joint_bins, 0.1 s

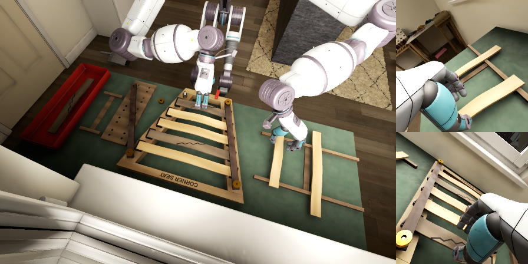R joints 83 27 -65 126 24 -108 76, 618 21 102, 0 -1 -100, 100 -7 0, 39, tips 21 28 153, 33 88 155, 9 88 155. L joints 120 52 -102 102 59 -102 132, 749 370 97, 1 -1 -100, -15 -99 0, 42, tips 21 -27 153, 34 -89 154, 8 -90 155. Torso joints 371. Base. Camera 1154 87 789, -47 -7 -88, -21 98 3

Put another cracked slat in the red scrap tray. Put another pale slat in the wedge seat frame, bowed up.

127 128 128 128 127 128 128 86 128 128 128 128 128 128 128 128 128 125 128 127 126 126 131 130 91 128 128 128 128 128 128 128 128 128 128 128 128 128
